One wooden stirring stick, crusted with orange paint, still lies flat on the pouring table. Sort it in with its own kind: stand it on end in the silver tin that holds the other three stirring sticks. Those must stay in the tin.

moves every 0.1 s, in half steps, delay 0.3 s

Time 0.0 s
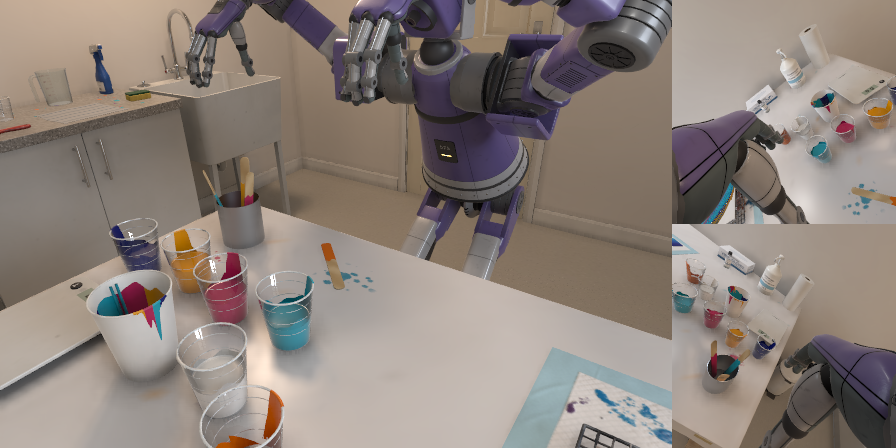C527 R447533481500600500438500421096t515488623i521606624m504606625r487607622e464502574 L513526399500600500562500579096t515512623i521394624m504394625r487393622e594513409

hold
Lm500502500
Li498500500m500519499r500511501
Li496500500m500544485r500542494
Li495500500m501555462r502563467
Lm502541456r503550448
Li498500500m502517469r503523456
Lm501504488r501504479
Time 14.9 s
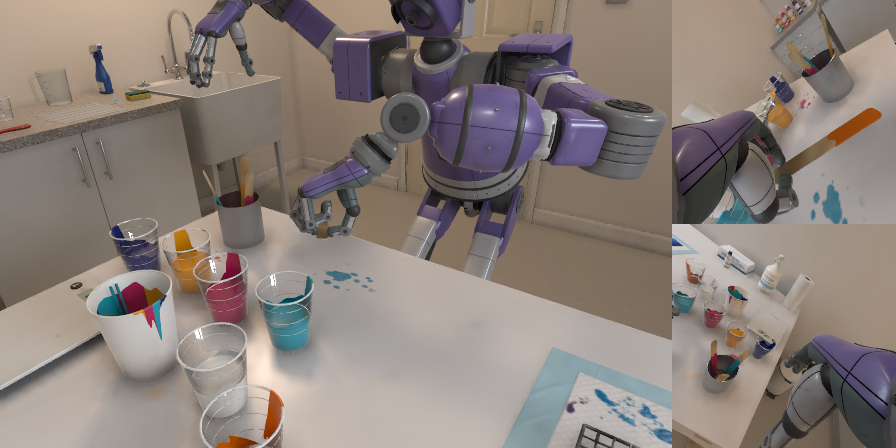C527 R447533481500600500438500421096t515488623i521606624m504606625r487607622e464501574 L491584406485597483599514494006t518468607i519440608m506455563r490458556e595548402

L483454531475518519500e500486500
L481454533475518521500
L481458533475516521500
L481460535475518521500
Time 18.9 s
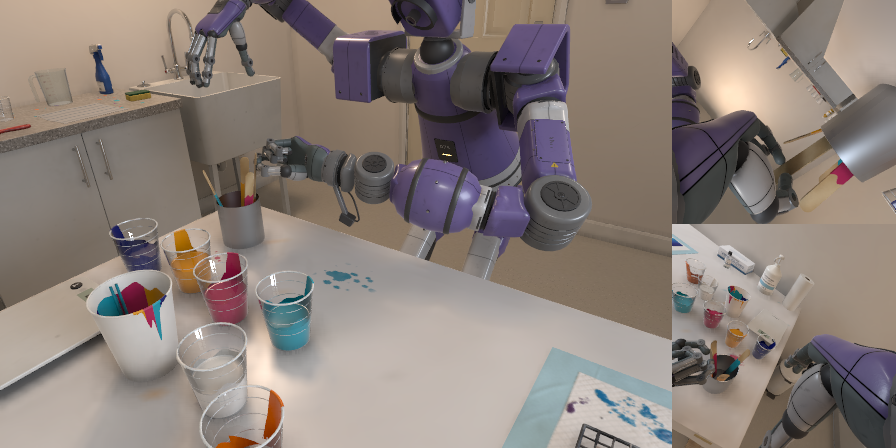C527 R447533481500600500438500421096t515488623i521606624m504606625r487607622e464501574 L460567445405486472527508404006t518468607i519440608m506455563r490458556e582581412

hold
hold
hold
Lt500496498i500505498
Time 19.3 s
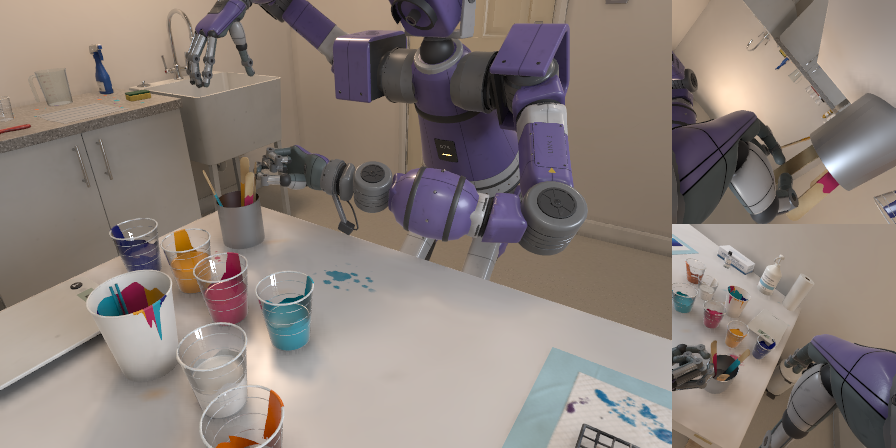C527 R447533481500600500438500421096t515488623i521606624m504606625r487607622e464501574 L459571446405486472527508404006t518468607i519440608m506455563r490458556e582584414

L500502500t501500500i500501500
L500500500t500501500i500499500
L502496500t500502500i501498500
L504482500t499503500i500497500
L506468498t499507500i499492500m500501504r500501504
L512450497t499507501i498492500m500500506r500501505
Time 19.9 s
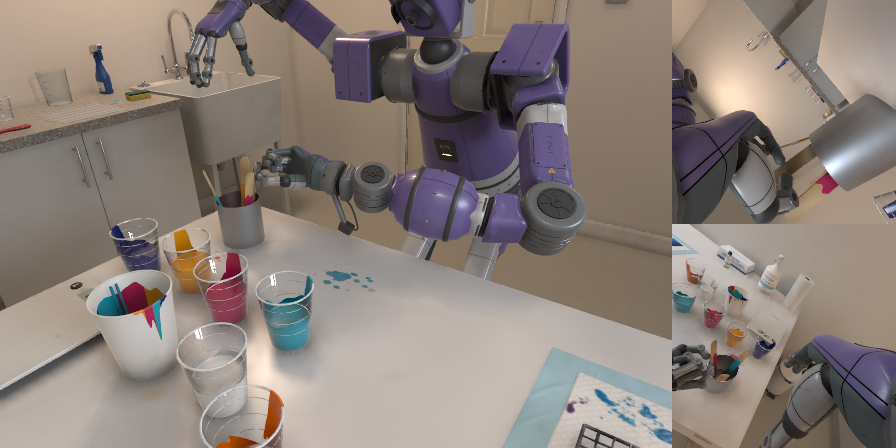C527 R447533481500600500438500421096t515488623i521606624m504606625r487607622e464501574 L459571446405486472527508404006t519468607i519440608m506455563r490458556e582584414

L522434499t499504500m500500506r500501505
L532420501m500500506r500501505
L538418504m500501505r500501505
L536430504
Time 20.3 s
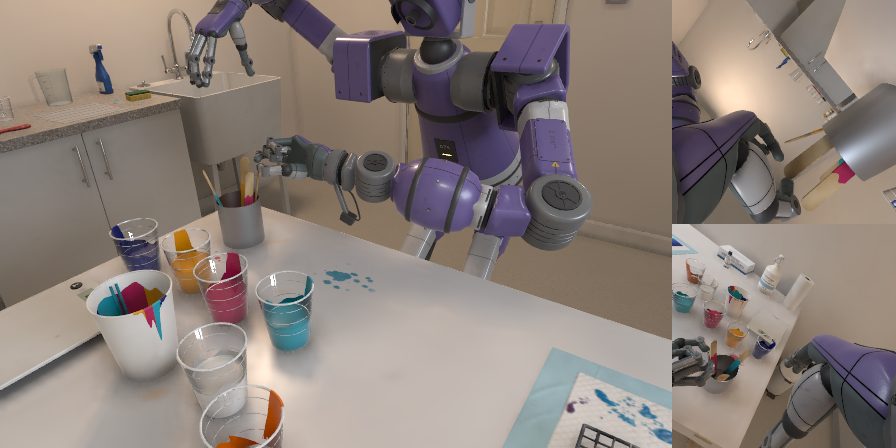C527 R447533481500600500438500421096t515488623i521606624m504606625r487607622e464501574 L461564445405486472527508404016t517475607i518432608m506456567r490459560e583579411

L526452503
L514476501m500500501
L504494500
hold
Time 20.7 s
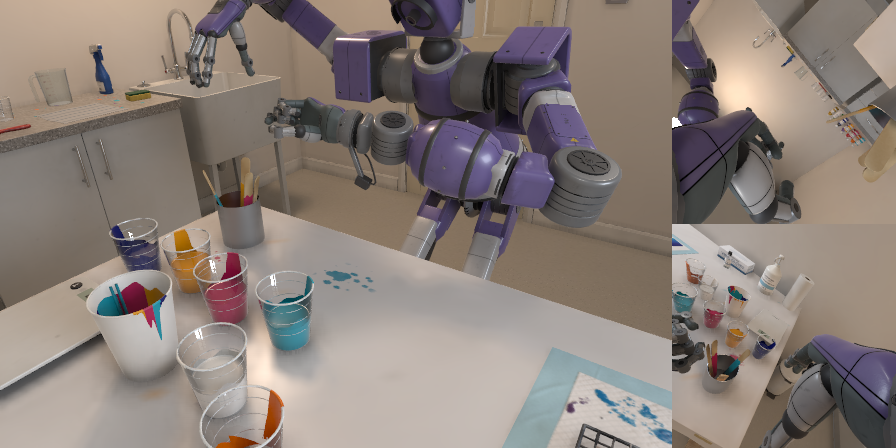C527 R447533481500600500438500421096t515488623i521606624m504606625r487607622e464501574 L468547446405486472527508404018t517476607i517430608m506457573r490460565e587566405

hold
hold
hold
hold
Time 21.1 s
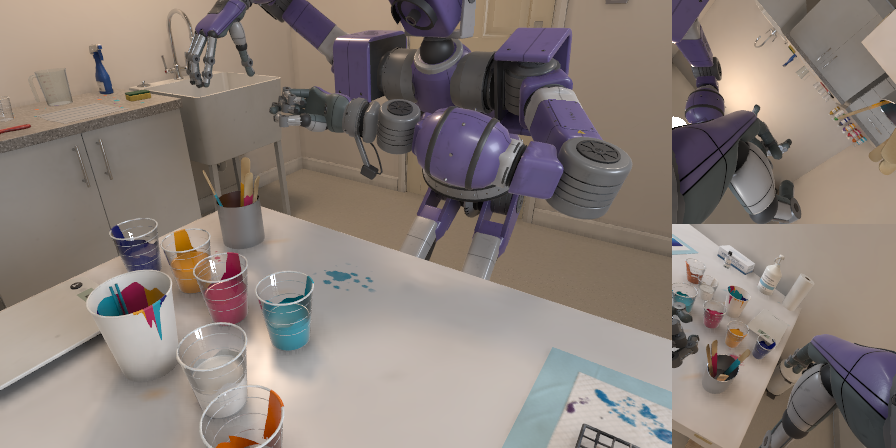C527 R447533481500600500438500421096t515488623i521606624m504606625r487607622e464501574 L470544446405486472527508404018t517476607i517430608m506457574r490460566e588563404

hold
hold
hold
hold
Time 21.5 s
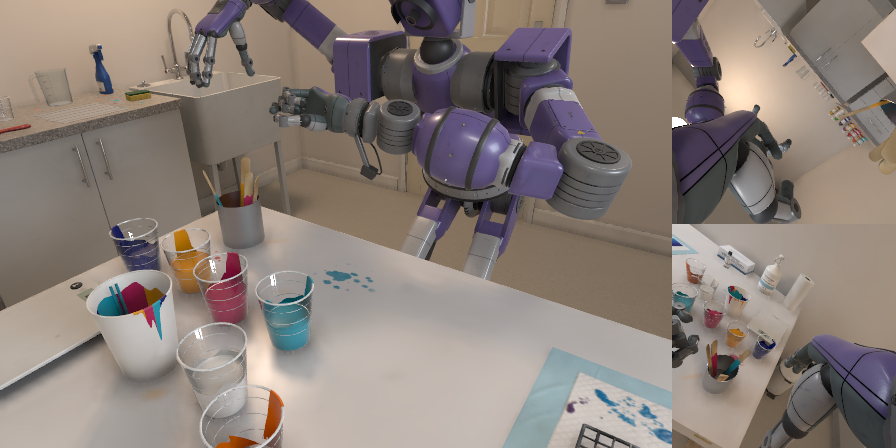C527 R447533481500600500438500421096t515488623i521606624m504606625r487607622e464501574 L470544446405486472527508404018t517476607i517430608m506457574r490460566e588564404

hold
hold
hold
hold
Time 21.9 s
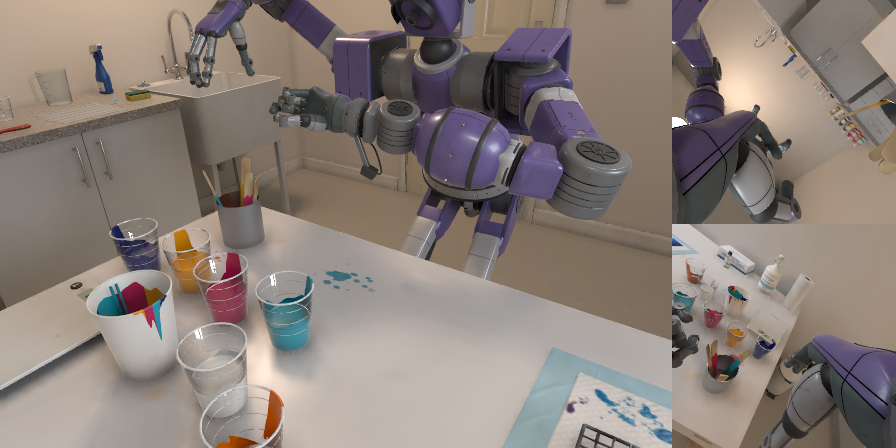C527 R447533481500600500438500421096t515488623i521606624m504606625r487607622e464501574 L470544446405486472527508404018t517476607i517430608m506457574r490460566e588564404

done
